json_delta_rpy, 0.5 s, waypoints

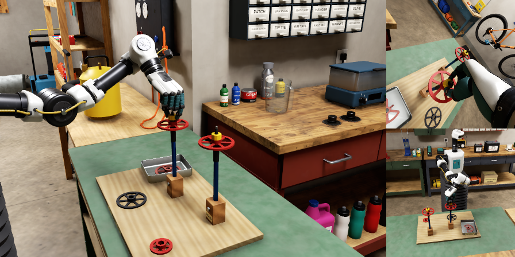R 654 -240 306, 0 0 -100, 30 -96 -1, 11, tips 14 29 124, 15 65 125, 7 45 63, -10 43 56, -22 42 51. Base. Camera 129 -1136 650, 52 78 -35, 83 -56 -1

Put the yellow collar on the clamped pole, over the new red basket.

{"arm": {"position": {"x": 0.4, "y": 0.2, "z": -0.9}, "rotation": {"roll": -0.3, "pitch": 0.0, "yaw": -22.6}, "grip": 0.00, "thumb": {"thumb_x": 4.9, "thumb_y": 18.0, "thumb_z": -5.0}, "index": {"index_x": 2.6, "index_y": -14.9, "index_z": -4.5}, "middle": {"middle_x": 0.0, "middle_y": -0.5, "middle_z": 0.2}, "ring": {"ring_x": -0.4, "ring_y": -0.5, "ring_z": -0.2}, "little": {"little_x": 0.6, "little_y": -0.4, "little_z": 0.2}}, "base": {"forward": 0.0, "left": -0.2, "turn_left": 0.0}}
